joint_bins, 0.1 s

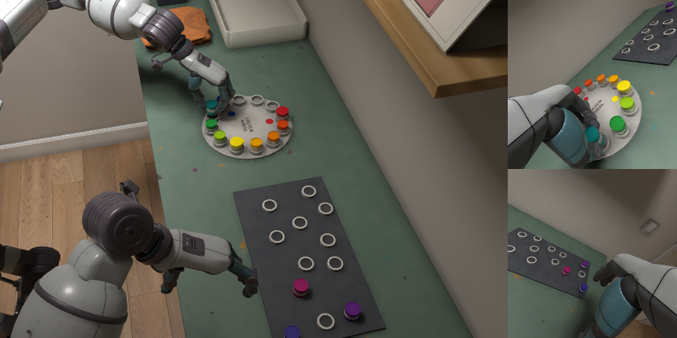R joints 99 60 -34 123 -115 100 -135, 681 -306 227, 0 0 -100, 100 0 0, 119, tips 21 -14 152, 30 130 154, 6 130 155. L joints 115 80 -79 122 67 -61 37, 683 366 65, 0 0 -100, -99 17 0, 23, tips 21 -36 153, 34 -80 154, 9 -80 154. Torso joints 282. Base. Camera 732 -805 1088, 4 67 -74, 100 -6 0

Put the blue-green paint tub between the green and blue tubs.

128 128 128 128 128 128 128 255 128 128 128 128 128 128 128 128 128 127 128 128 128 128 129 128 16 128 128 128 128 128 128 128 128 128 128 128 128 128
